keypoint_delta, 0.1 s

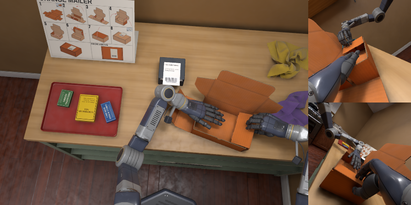R 406 995 255, -47 86 22, -78 -52 36, 25, tips 15 16 125, 21 55 125, 4 57 125, -12 55 121, -28 54 110. L 208 1072 302, 29 94 -20, -93 32 19, 30, tips 56 -104 74, 27 -144 97, 4 -154 102, -18 -145 97, -40 -123 85. Base. Camera 1941, 0 94 35, 100 -1 0

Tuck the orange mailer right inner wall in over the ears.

R499500502487491505517511492t501509499i500492499m500494499r500500500l500496500 L501509502493500494502497493t500501501i500500500m500500500r500500500l501500499 B500500500
